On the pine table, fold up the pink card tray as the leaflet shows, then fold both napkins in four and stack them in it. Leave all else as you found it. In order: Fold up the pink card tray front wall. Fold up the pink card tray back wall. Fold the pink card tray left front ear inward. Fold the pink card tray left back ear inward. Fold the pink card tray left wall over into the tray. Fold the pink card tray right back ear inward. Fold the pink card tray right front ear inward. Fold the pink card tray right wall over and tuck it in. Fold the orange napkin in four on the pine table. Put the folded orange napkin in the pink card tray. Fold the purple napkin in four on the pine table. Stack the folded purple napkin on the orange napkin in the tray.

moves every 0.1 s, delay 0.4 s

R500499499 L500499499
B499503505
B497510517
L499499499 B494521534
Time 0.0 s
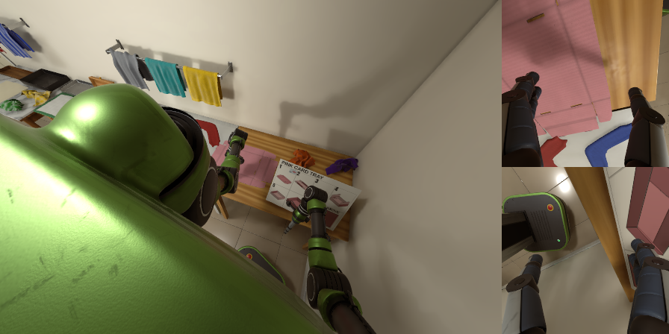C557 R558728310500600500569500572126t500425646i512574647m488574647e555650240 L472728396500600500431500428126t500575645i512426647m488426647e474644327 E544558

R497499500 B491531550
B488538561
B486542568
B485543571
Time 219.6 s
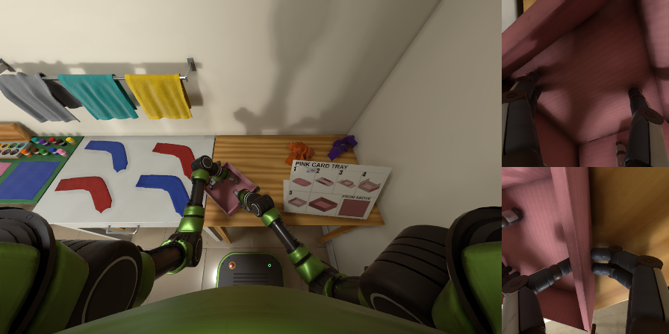C557 R488714332481596519569527433017t500481628i512514630m488514630e560657239 L462714358500600500599500517126t500575646i512426646m488426646e444655268 E500557

R500499499505500505500 Lt500496501
R500499499506500507500 Lm500501501
R500499499507500507500
R500498499507500508500
R500498499508500508500 Li500501501
R500498499508500508500
R501498499507500507500t500519488i500486492
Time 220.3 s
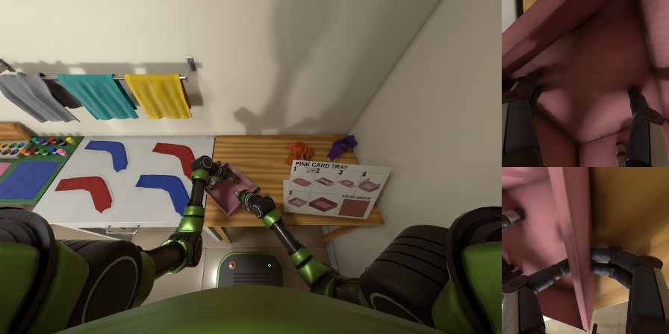C557 R488714332477595522568532434017t500480629i512514630m488514629e561656236 L462714358499600501599500517126t500575645i512426646m488426646e444655268 E500557

R501498499506500505500 Lt500498501
hold
Rt500521486i500487493
R500497499501500502500 Lm500502500
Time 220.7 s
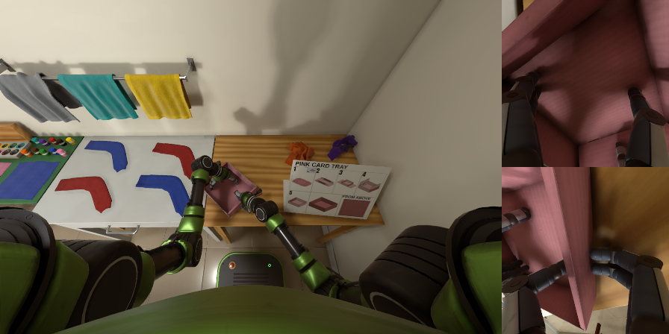C557 R488714332470591529566542437018t500479630i512514629m488514629e563656233 L462714358499600501599501517126t500574645i512425647m488425647e444655268 E500557

hold
hold
Li500501500
hold
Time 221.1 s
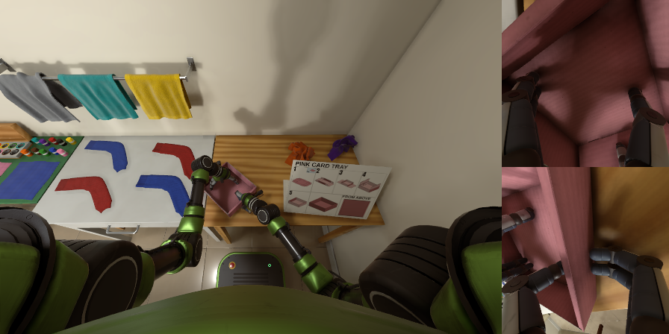C557 R488714332467589532564545439018t500478630i512514629m488514628e564656232 L462714358499600501598501517126t500575645i512426647m488426647e444655268 E500557

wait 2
Lt500497502
R499496497 Lm500501501
hold
R500496497t500521485i500487494m500487494
hold
Lt500497501
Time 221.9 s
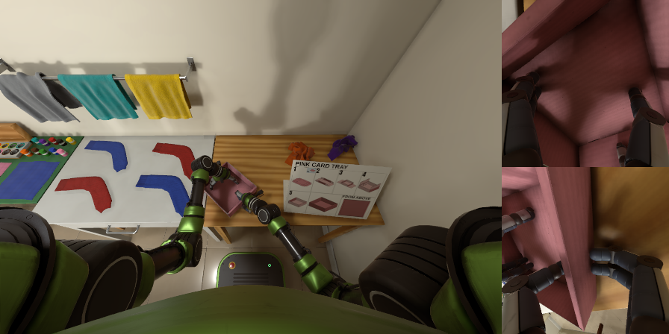C557 R488714332467589531564546438018t500478630i512514629m488514628e564656232 L462714358499600501598500517126t500575645i512426647m488426646e444655268 E500557

hold
hold
R499496498499500498500
R499496498496500495500t500516489i500491496m500491496
R498495499493500493500t500506497i500497499m500497499
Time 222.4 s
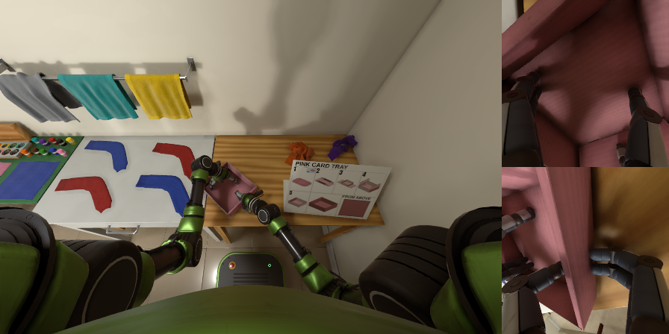C557 R488713332467589531564546438018t500478630i512514629m488514629e564656232 L462714358500600501599500517126t500575646i512426647m488426647e444655268 E500557

R499496499492500492500t500499500i500501500m500501500
R499497499492500492500 Lt500497500m500501500
R500499499492499491500
R500501499492499491500
R501502500491499491500 Lt500498501
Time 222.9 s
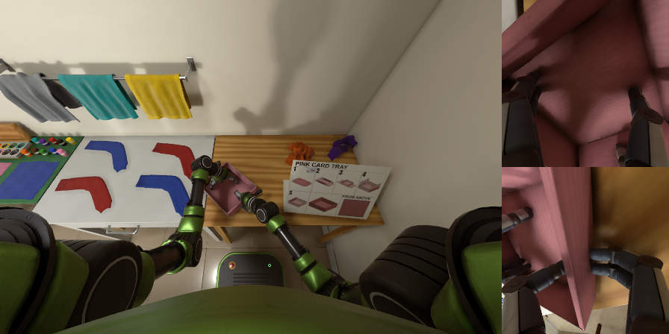C557 R488713332472592527567539436019t500479630i512514629m488514629e562656235 L462714358500600501599500517126t500575646i512426647m488426647e444655268 E500557

R500503500491499491500
R501503500492498491500
R500503500492498491500
R500503500492498490500t500500499i500501500m500501500 Lt500498501
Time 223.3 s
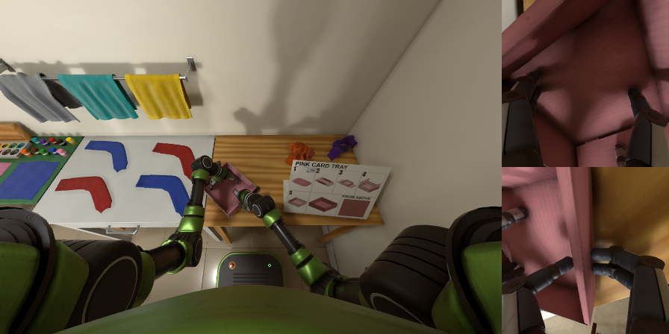C557 R488712332479596519570528434021t500476631i512515629m488515629e560657238 L462714358499600501599501517126t500574645i512426646m488426646e444655268 E500557

R500503500492498490500t500500499 Lm500502501
R500502500492499491500t500499500
R500502500492499491500
R500502500491499491500
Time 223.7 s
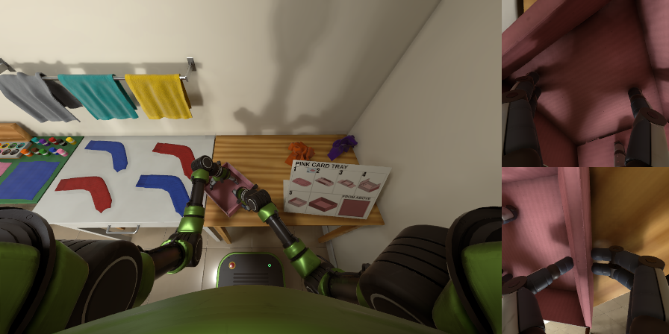C557 R488713332490599509573514433021t500477630i512515629m488515629e556657245 L462714358499600501599501517126t500575645i512426647m488426646e444655268 E500557

R500502500491498489500
R500502501491497489500
R500501500493498492500
Rt500501500i500501502m500501502
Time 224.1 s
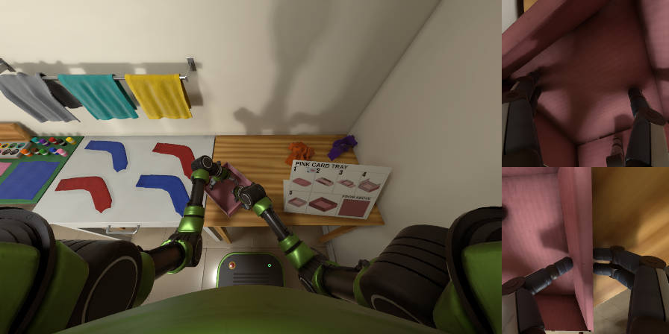C557 R488714332500600500575500434024t500475630i512516629m488516629e552657251 L462714358499600501599501517126t500575645i512426647m488426647e445655268 E500557

R501499499t500508496i500496499m500496499
R502500499500500500500t500516491i500490496m500491496
Rt500521487i500485492m500486493 Lt500499502
Rt500517489
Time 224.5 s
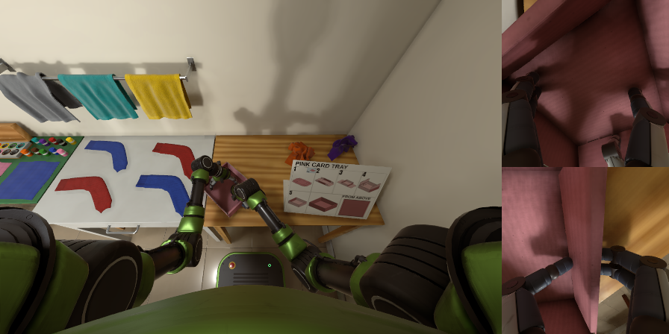C557 R488714332511599491576486436024t500475630i512517629m488516629e547656256 L462714358499600501599501517126t500575645i512426647m488426647e445655268 E500557

Rt500517490i500485492m500487493
Rt500515492m500487494
Rt500514493i500486493 Lt500498500
R499498500t500514493i500486492m500488494
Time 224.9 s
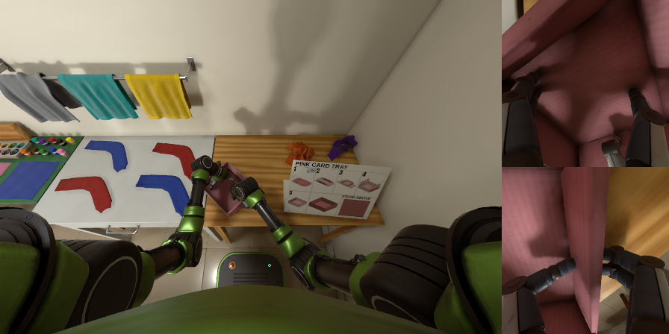C557 R489714332511599491576485436018t500480627i512515629m488514629e547656256 L462714358499600500599501517126t500576645i512426647m488426647e445655268 E500557

Lt500498499m500501500
Ri500486493m500488495 Lt500498499m500501500
Lm500501500
Rt500511495i500487494m500489496 Li500500501
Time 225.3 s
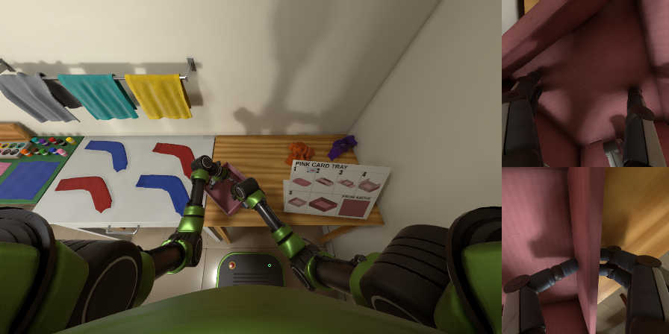C557 R489715331511599491576485436009t500485626i512512628m488510628e548656256 L462714358500600501599500517126t500575646i512427647m488427647e444655268 E500557

Rt500512494i500487493m500489495 Lt500499500
Ri500486493
R500499500499499499500t500513493i500486492m500488494 Li500501500m500501501
R500500499497498496500 Lt500500501
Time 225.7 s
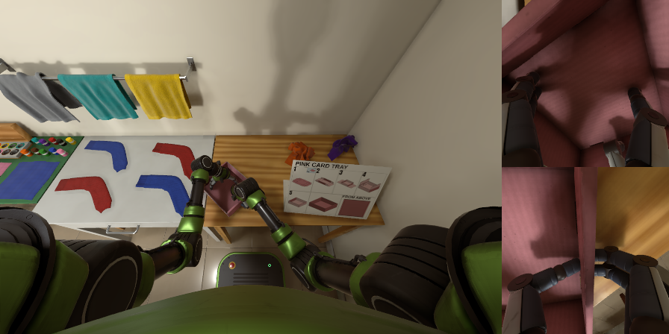C557 R489715331511599490576485436004t500487626i512509628m488507628e548656256 L462714358499600501598501517126t500574645i512426647m488426646e444655268 E500557

R501501499495497493500
R501503499493497491500 Lt500501501
R501504499492497490500 Li500501500
R501506499493497491500i500485490m500489493
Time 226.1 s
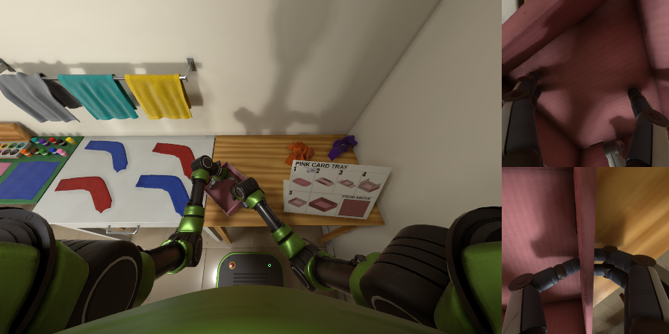C557 R489715331511599490576485437003t500487627i512508629m488507628e547656256 L462714358499600501598501517126t500574645i512426647m488426646e444655268 E500557

R501506499494497493500
hold
Rt500512495i500484489m500488493
R501506498499499498500
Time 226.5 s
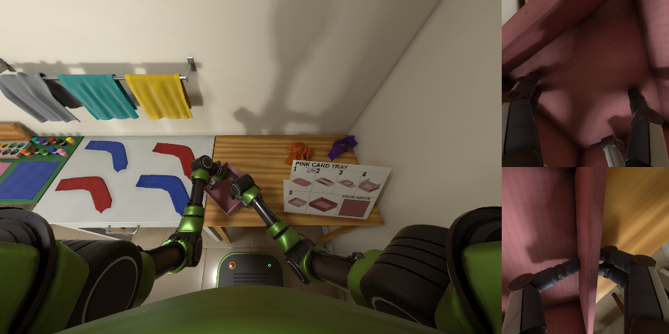C557 R489715331522596483576472441003t500488626i512509629m488507629e543655262 L462714358499600501598501517126t500575646i512426647m488426647e445655268 E500557

hold
Lt500501499m500499500
hold
hold
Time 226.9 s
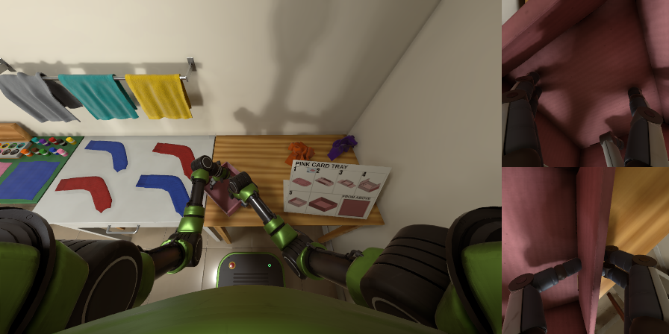C557 R489715332525595481576469442003t500488626i512510629m488507628e542655264 L462714358499600501598501517126t500575646i512426647m488426647e445655269 E500557

R502504498t500510497i500483488 L500490499
R502502498 L500477499m500501500
R502500498t500509497i500484488m500489493 L500466499
R502499498t500509497 L500461499
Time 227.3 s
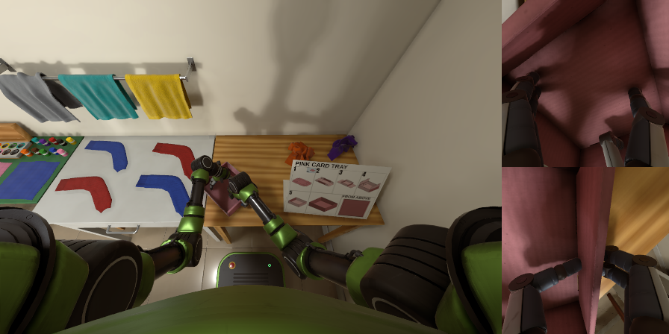C557 R489715332525595481575469442003t500488626i512510629m488507628e541655264 L462714358499600501598501517126t500575645i512426647m488426647e444655269 E500557

R501499498t500509497 L500460499
L499461499
L494467496501501500500
R501500499 L488474492502502499500
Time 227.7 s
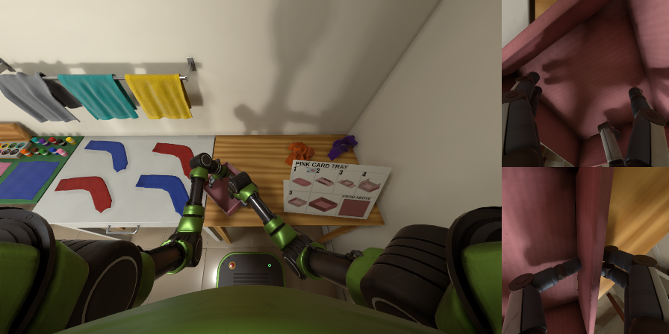C557 R489714331525595481575468442004t500487627i512509629m488507629e542655263 L462706358499600501598501517126t500576645i512426647m488427647e445655268 E500557

R502500502499498499500 L483480489503503499500
R503500506499496499500 L480483488503503499500
R504500510500495499500t500509498m500490494 L479484488503503499500
R505500512500494500500 L480485489503503499500
